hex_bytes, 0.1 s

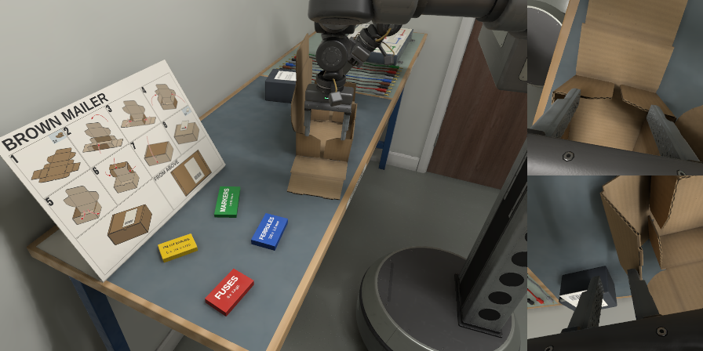R 228 439 1096, -53 84 13, -25 0 -97, 31. L 155 480 821, 0 100 -1, -97 0 24, 81. Base. Camera 566, -1 60 80, 100 1 0

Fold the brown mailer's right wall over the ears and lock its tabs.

7DF8BC80980080080085A800800800800800800412800800800
